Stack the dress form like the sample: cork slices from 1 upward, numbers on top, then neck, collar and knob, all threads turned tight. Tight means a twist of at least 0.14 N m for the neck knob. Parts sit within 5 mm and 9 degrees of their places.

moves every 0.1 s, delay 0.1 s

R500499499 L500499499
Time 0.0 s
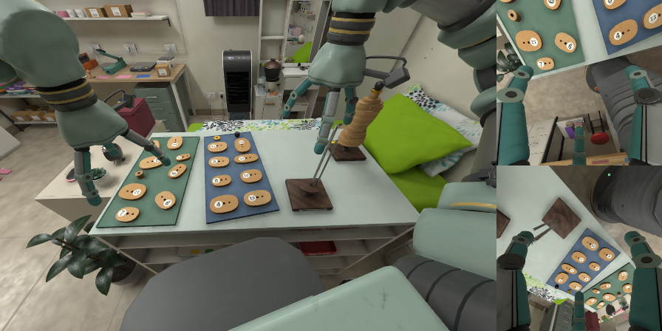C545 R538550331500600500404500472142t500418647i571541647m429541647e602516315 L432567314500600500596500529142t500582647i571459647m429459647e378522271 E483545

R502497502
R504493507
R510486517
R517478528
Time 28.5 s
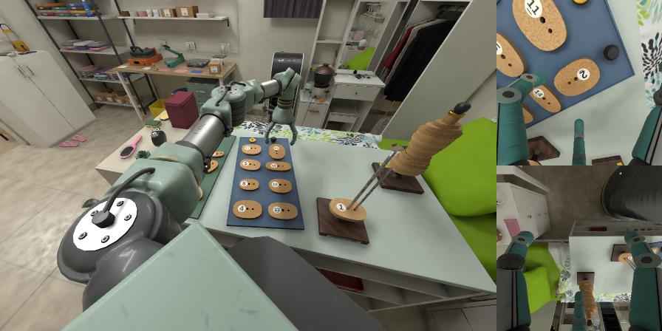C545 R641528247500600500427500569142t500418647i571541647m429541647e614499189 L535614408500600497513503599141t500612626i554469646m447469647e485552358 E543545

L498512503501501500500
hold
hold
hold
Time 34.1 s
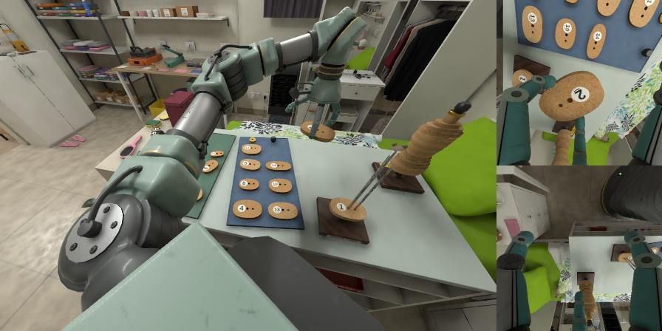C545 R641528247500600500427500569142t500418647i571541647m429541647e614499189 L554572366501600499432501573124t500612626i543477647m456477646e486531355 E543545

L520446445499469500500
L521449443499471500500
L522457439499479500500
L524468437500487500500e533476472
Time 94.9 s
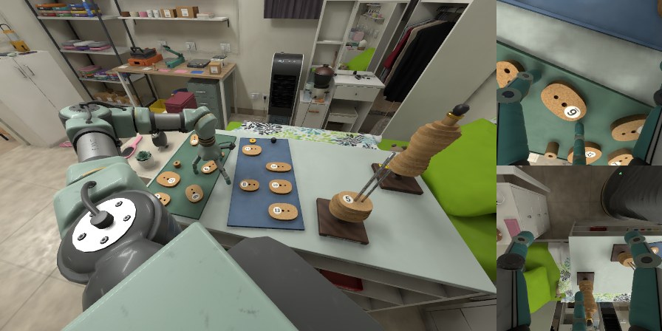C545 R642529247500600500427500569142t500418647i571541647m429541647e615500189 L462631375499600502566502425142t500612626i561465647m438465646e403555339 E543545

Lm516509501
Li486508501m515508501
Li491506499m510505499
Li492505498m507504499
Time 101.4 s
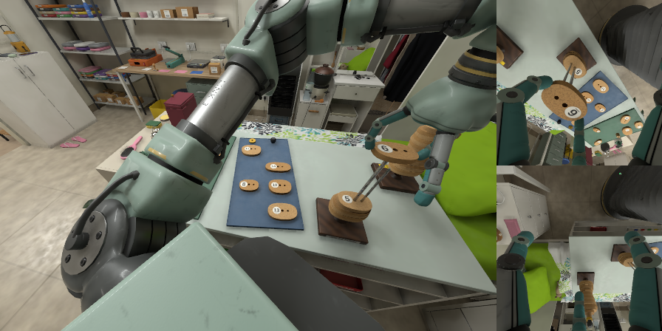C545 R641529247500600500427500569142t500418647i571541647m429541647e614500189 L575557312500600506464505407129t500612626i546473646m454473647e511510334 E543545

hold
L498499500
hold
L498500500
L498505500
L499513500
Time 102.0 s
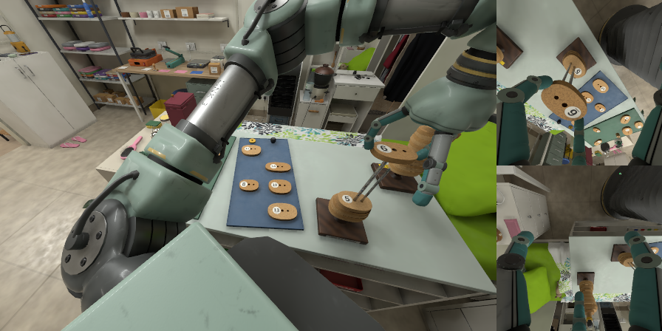C545 R641529247500600500427500569142t500418647i571541647m429541647e614500189 L575557312500600506464505407129t500612626i546473646m454473647e510510335 E543545

L499519500
L499523500
L498521499
L498517499
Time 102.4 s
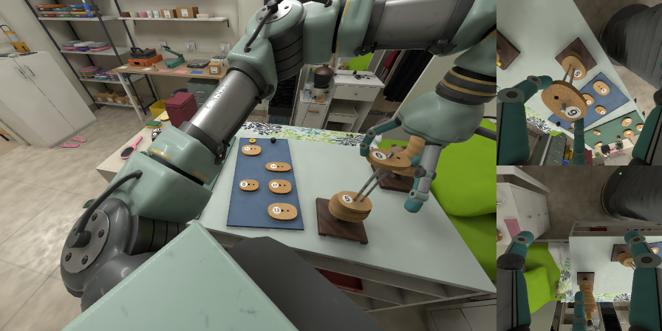C545 R641529247500600500427500569142t500418647i571541647m429541647e614500189 L575563312500600506464505407129t500612626i546473646m454473647e511514337 E543545

L498510499
hold
hold
hold
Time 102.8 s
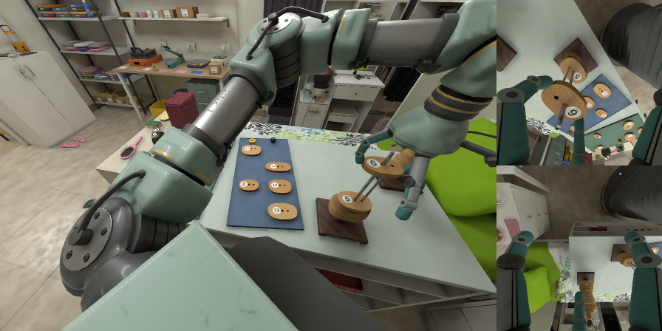C545 R641529247500600500427500569142t500418647i571541647m429541647e614500189 L575568312500600506464505407129t500612626i546473646m454473647e512517338 E543545

L498506500503500498500
L498513499507500497500
L498523499513500495500
L498528498516501494500
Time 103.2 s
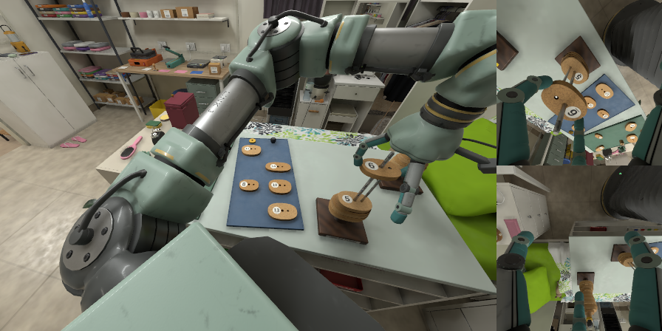C545 R641529247500600500427500569142t500418647i571541647m429541647e614500189 L575571312502599511465511407129t500612626i546473646m454473647e512518338 E543545

L498537498516501494500e511517500
L498545498514501495500
L498551499509500496500
L498551500
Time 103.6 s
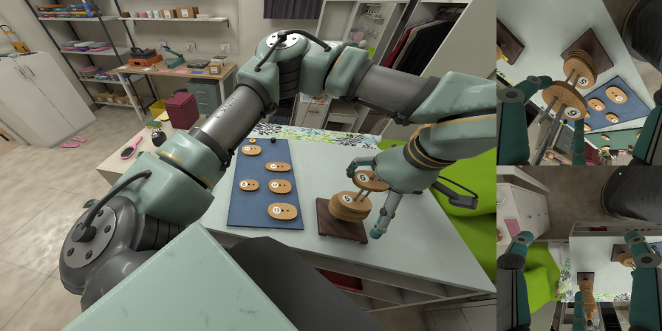C545 R641529247500600500427500569142t500418647i571541647m429541647e615500189 L575585312509595529465530411130t500612626i546473646m454473647e515522339 E543545

L498544500
L498536500
L498525500
L498517500
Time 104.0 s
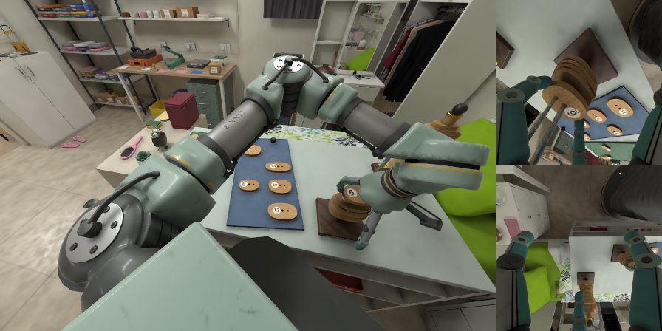C545 R641529247500600500427500569142t500418647i571541647m429541647e614500189 L575600312510594531466533412130t500612626i546473646m454473647e517532340 E543545

L499509500
hold
hold
hold
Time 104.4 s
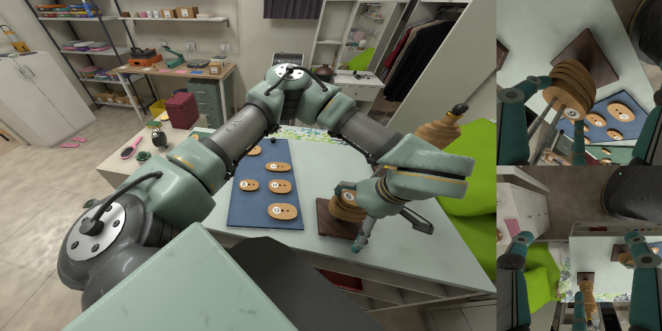C545 R641529247500600500427500569142t500418647i571541647m429541647e614500189 L575604312510595531466533412130t500612626i546473646m454473647e518535340 E543545

Li510494500m490494500
Li515491499m485491499
Li519489497m481489497
Li513494498m487494498
Li501501501m499500500
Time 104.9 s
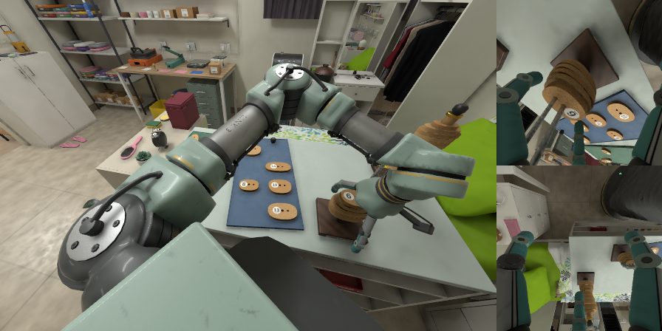C545 R641529247500600500427500569142t500418647i571541647m429541647e614500189 L575604312510595531466533412142t500612626i561464645m439464646e518535340 E543545

Li495504502m505503501
Li494504502m507504501
hold
hold
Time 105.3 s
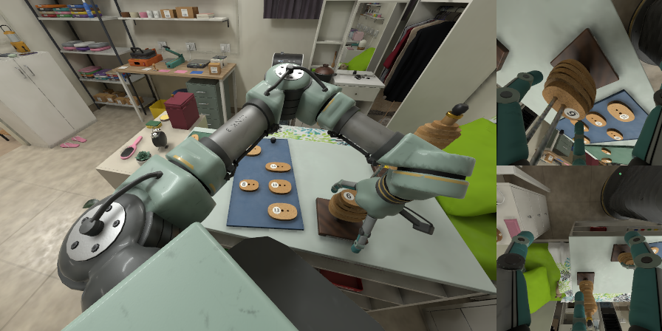C545 R641529247500600500427500569142t500418647i571541647m429541647e614500189 L575604312510595531466533412142t500612626i558466646m443467646e518535340 E543545

Li499501500
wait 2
L496494497
L493487493
L484476489e495486500
L474467487e490481502
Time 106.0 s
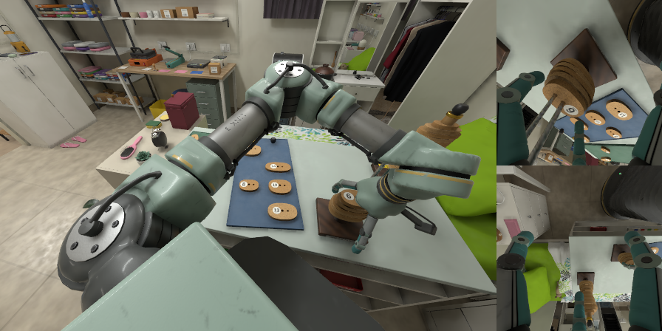C545 R641529247500600500427500569142t500418647i571541647m429541647e614500189 L574602310510595531466533412142t500612626i557467646m443467646e518534340 E543545

L457460492499497500500e476477510
L444457500496492499500
L435462511491481497500
L433468519487471495500
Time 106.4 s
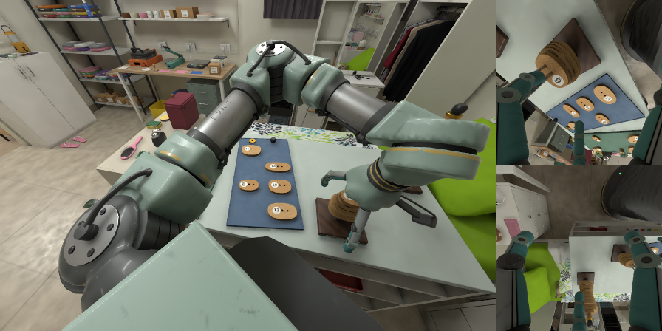C545 R641529247499600500427500569142t500418647i571541647m429541647e614500189 L559588308510595529471531409142t500612626i557467646m443467646e510526343 E543545

L435477526484462495500
L438483529484457496500
L440490531485455498500e427524525
L441494531486454499500
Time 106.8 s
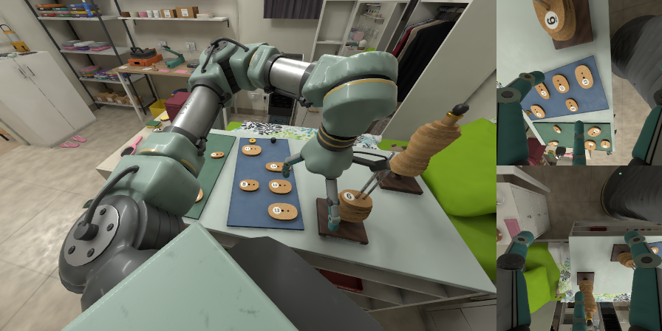C545 R641529247500600500427500569142t500418647i571541647m429541647e615500189 L537580317506599514517513402142t500612626i557467646m443467646e486528355 E543545

L440499532488454500500
L439503532489454501500
L438507531491454502500
L437510530492454503500
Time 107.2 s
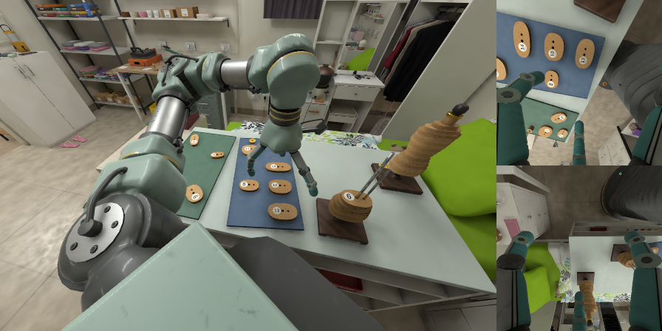C545 R642529247500600500427500569142t500418647i571541647m429541647e615500188 L516580328502600501567499426142t500612626i557467646m443467646e458537360 E543545

L435513529494454504500
L434515527495453504500
L432517524496453505500
L431519521497453505500
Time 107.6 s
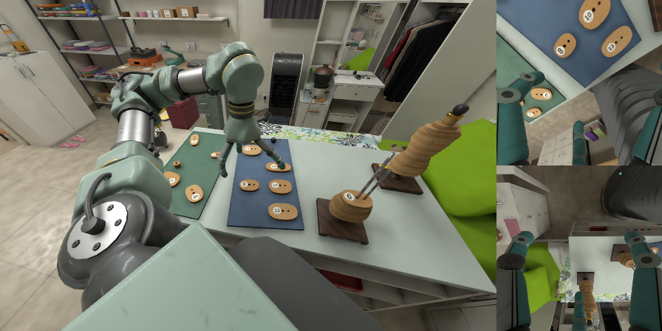C545 R642529247500600500427500569142t500418647i571541647m429541647e615500189 L493585339500600493597498475142t500612626i557467646m443467646e430544355 E543545

L430521518499453505500
L429523515501453505500
L428524512502454505500
L427525509503454505500
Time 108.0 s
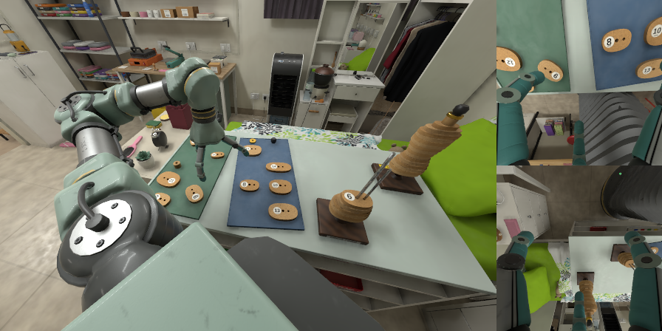C545 R642529247500600500427500569142t500418647i571541647m429541647e615500189 L468594345499600491594504533142t500612626i557467646m443467646e404551340 E543545

Re500500503 L426526505504454504500e449511437
L426527501505454503500e454512432
L427529496505459502500e461515430
L431531493505466501500
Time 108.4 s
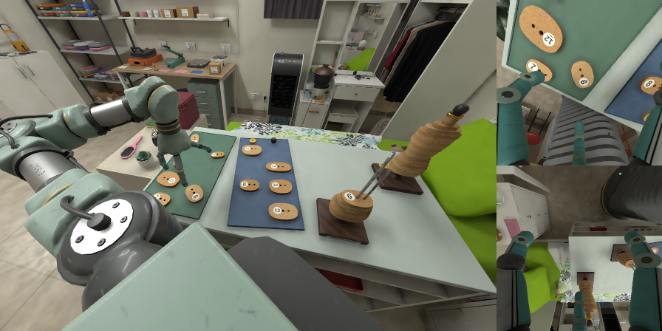C545 R642529247500600500427500569142t500418647i571541647m429541647e615500189 L442603348499600494561505579142t500612626i557467646m443467646e385554318 E543545

L441534491504477501500
L455534491502487501500
L472528493501494501500
L485520495
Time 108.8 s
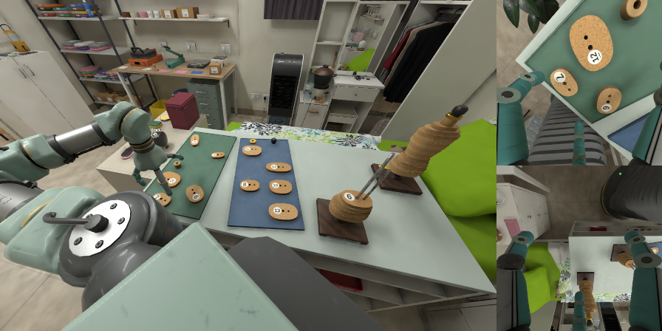C545 R642530247500600500427500569142t500418647i571541647m429541647e616500189 L422616346500600498537502593142t500612626i557467646m443467646e375560296 E543545

L494510498
hold
hold
L500499498
Le500505500
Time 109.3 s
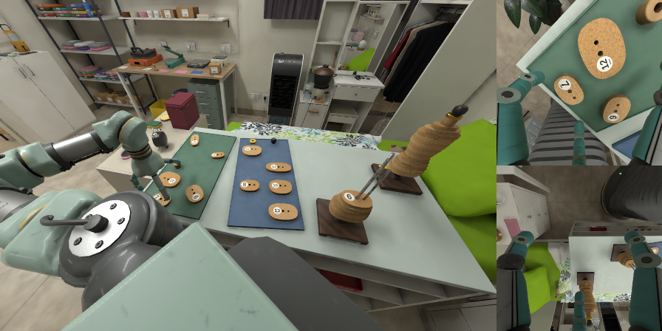C545 R642530247500600500427500569142t500418647i571541647m429541647e616500189 L419620345499600498536502593142t500612626i557467646m443467646e374561292 E543545

hold
hold
hold
hold
hold
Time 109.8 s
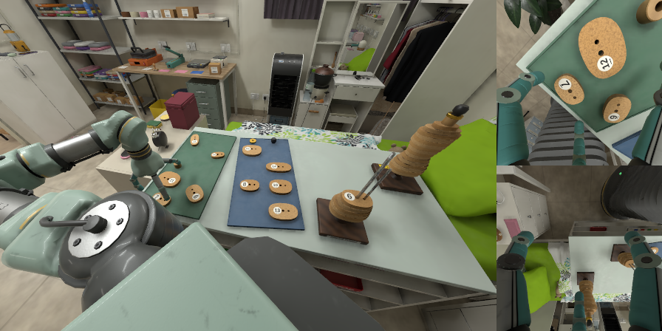C545 R642529247500600500427500569142t500418647i571541647m429541647e616500189 L419620345499600498536502593142t500612626i557467646m443467646e374562292 E543545

hold
L501498499
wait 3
L501508498
L502517498500501500500
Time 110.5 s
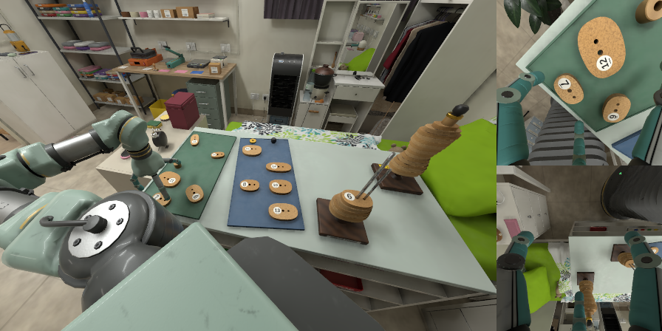C545 R642529247500600500427500569142t500418647i571541647m429541647e616500189 L419620345499600498536502593142t500612626i557467646m443467646e374562292 E543545

L502524498
L501525499
L501520499
L501513499
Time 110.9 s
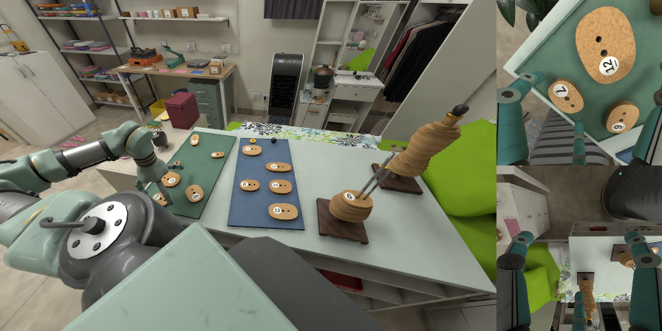C545 R642529247500600500427500569142t500418647i571541647m429541647e616500189 L420629344499600498537502593142t500612626i557467646m443467646e375564292 E543545

L500506498
hold
hold
L500498499
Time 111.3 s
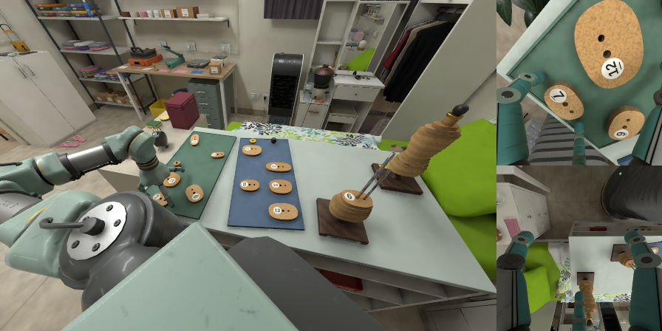C545 R642529247500600500427500569142t500418647i571541647m429541647e616500189 L420631344499600498537502593142t500612626i557467646m443467646e375565293 E543545

hold
Li492505500m508505500
Li483510500m517510500
Li483509500m516510500
Li489506500
Li494503500m506503500
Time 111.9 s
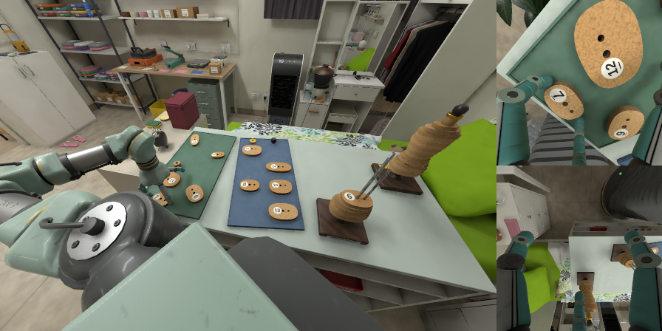C545 R642529247500600500427500569142t500418647i571541647m429541647e616500189 L420631344499600498537502593126t500612626i544475647m456475646e375565293 E543545

Li491504500m510503500
Li487505499m513504499
Li483505498m517504499
Li480504497m519504498
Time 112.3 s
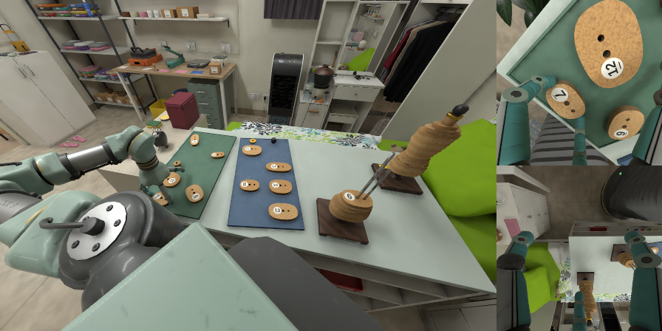C545 R642529247500600500427500569142t500418647i571541647m429541647e616500189 L420631344499600498537502593123t500612626i543478647m458477647e375565293 E543545

Li477503496m522503497
Li475502496m524502496
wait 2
L500493499
L502485500e500499502
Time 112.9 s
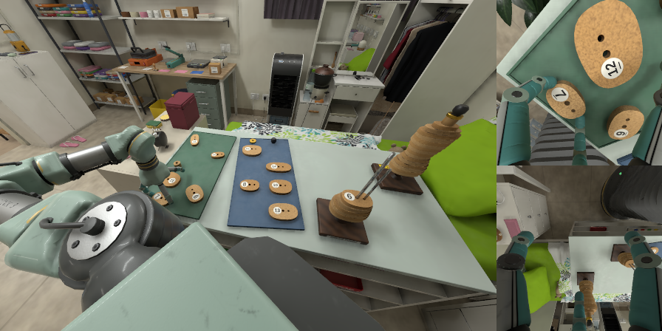C545 R642529247500600500427500569142t500418647i571541647m429541647e616500189 L420631344499600498537502593122t500612626i542477647m458478647e375565293 E543545

L508472502
L516462505
L532455508
L548454511500499499500e516489549
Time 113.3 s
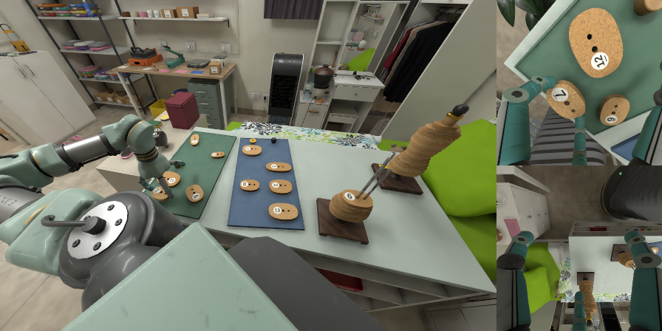C545 R642529247500600500427500569142t500418647i571541647m429541647e616500189 L424621346499600498537502593122t500612626i542477647m458478647e375563295 E543545

L561458512e525492562
L567463511500498500500e532490568
L570465507e540487570
L571466503500498500500
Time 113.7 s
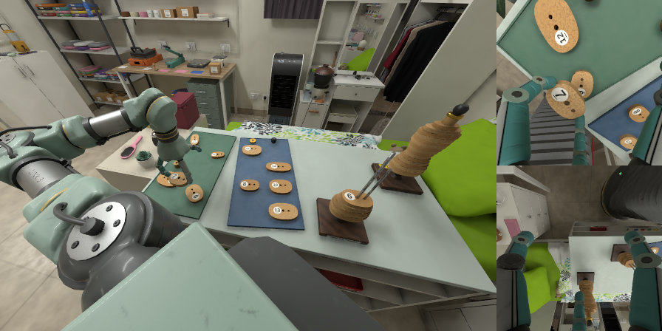C545 R642529247500600500427500569142t500418647i571541647m429541647e616500189 L445607350499600499535502594122t500612626i542477647m458478647e383559314 E543545

L571465499500498499500
L570464497500498499500
L569462494500498500500
L568461491500498500500
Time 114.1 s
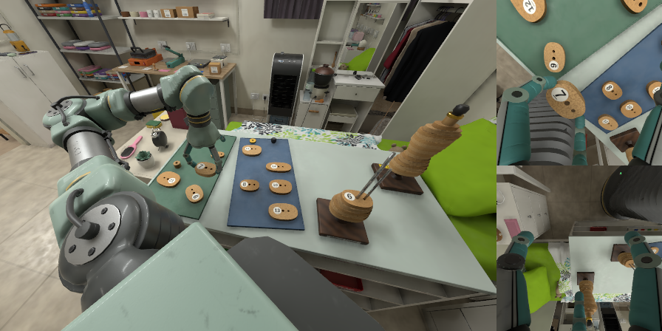C545 R642529247500600500427500569142t500418647i571541647m429541647e615500189 L470595350500600499533501594122t500612626i542477647m458478647e400552337 E543545

L566460488500498500500
L566459487500498499500
L565459485500498499500e571468526
L564458483500498499500
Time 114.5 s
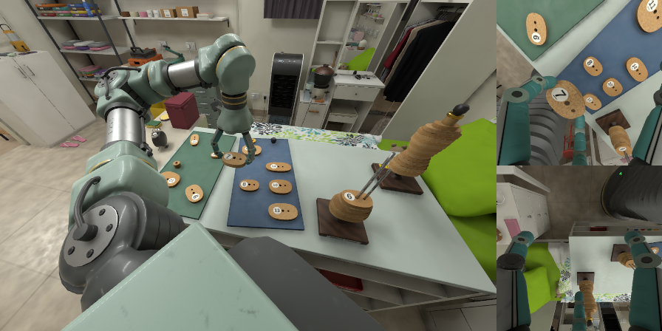C545 R642529247500600500427500569142t500418647i571541647m429541647e615500189 L494581346499600499530501595122t500612626i542477647m458478647e424542352 E543545

L563458481500498500500
L563458480500498500500
L563459479500498499500
L563459478500498499500
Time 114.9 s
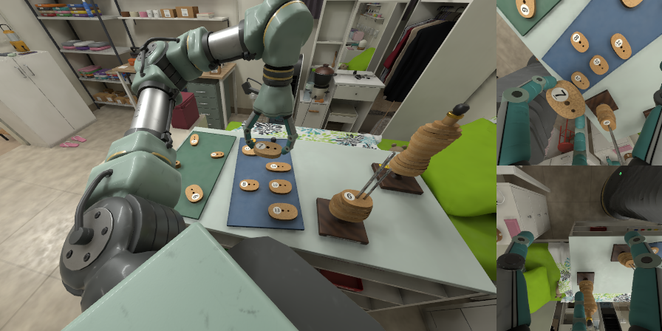C545 R642529247500600500427500569142t500418647i571541647m429541647e615500189 L517566340499600499528502596122t500612626i542477647m458478647e450529357 E543545

L564461478500498499500
L565463478500498500500
L566467478500498500500
L568471479500498499500
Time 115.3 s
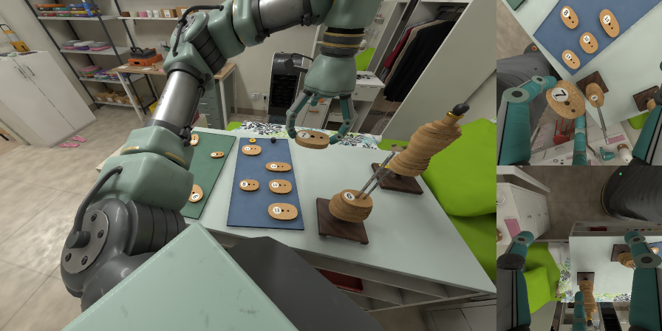C545 R642529247500600500427500569142t500418647i571541647m429541647e615500189 L540553332499600498525502597122t500612626i542477647m458478647e474518354 E543545

L570478481500498499500
L570486484
L564498489
L554507493501499499500
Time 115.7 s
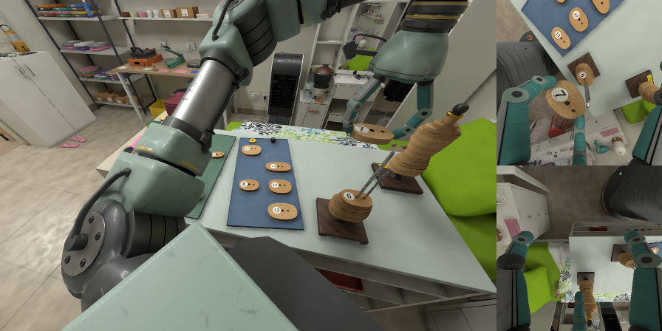C545 R641529247500600500427500569142t500418647i571541647m429541647e614500189 L565545325499600498524502597122t500612626i542477647m458478647e498509342 E543545

L537511497
L522510499
L509505500
hold
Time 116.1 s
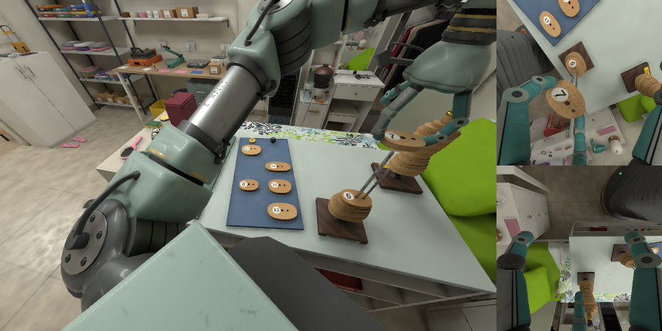C545 R641529247500600500427500569142t500418647i571541647m429541647e614500189 L579549324499600499523501597122t500612626i542477647m458478647e511510334 E543545

hold
hold
hold
hold
hold
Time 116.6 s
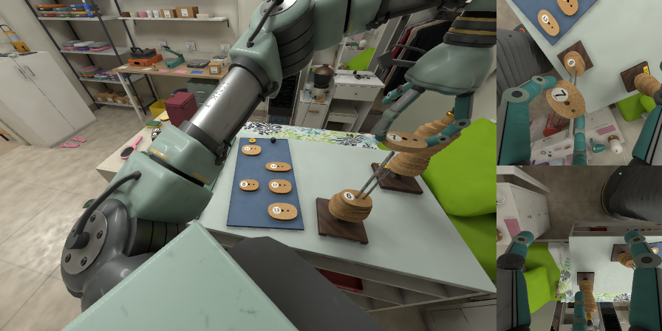C545 R641529247500600500427500569142t500418647i571541647m429541647e614500189 L580549324500600499523501597122t500612626i542477647m458478647e513511333 E543545

L497499500
L496499501
hold
hold
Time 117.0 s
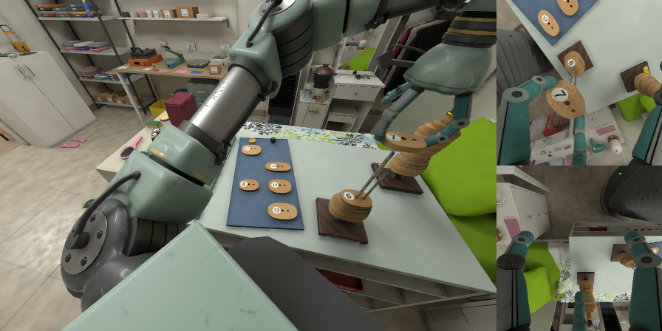C545 R641529247500600500427500569142t500418647i571541647m429541647e614500189 L579549324500600499523501597122t500612626i542477647m458478647e512511334 E543545

hold
L498502498
L498505497499500500500
L498509498
L498510499
